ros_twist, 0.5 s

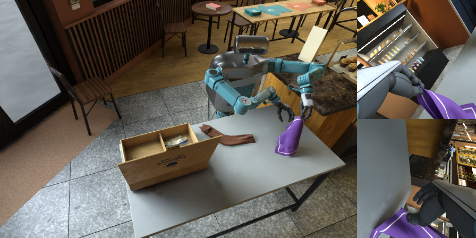R 486 156 117, 79 -30 -53, 35 94 0, 36, tips 15 21 124, 21 72 125, 4 72 125. L 618 103 284, 32 -13 -94, -87 36 -34, 0, tips 13 -40 125, 23 -48 125, 3 -50 125. Base. Camera 1232 -857 1162, -68 22 -70, 32 95 -2

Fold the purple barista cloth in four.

right_twist: {linear: {x: 0.038, y: -0.012, z: -0.026}, angular: {x: 0.00, y: 0.00, z: 0.00}}
right_gripper: {position: 0.036}
right_thumb: {thumb_x: 0.000, thumb_y: 0.000, thumb_z: 0.000}
right_index: {index_x: 0.000, index_y: 0.000, index_z: 0.000}
right_middle: {middle_x: 0.000, middle_y: 0.000, middle_z: 0.000}
left_twist: {linear: {x: 0.000, y: 0.000, z: 0.000}, angular: {x: 0.00, y: 0.00, z: 0.00}}
left_gripper: {position: 0.000}
left_thumb: {thumb_x: 0.000, thumb_y: 0.000, thumb_z: 0.000}
left_index: {index_x: 0.000, index_y: 0.000, index_z: 0.000}
left_middle: {middle_x: 0.000, middle_y: 0.000, middle_z: 0.000}
cmd_vel: {linear: {x: 0.000, y: 0.000}, angular: {z: 0.000}}
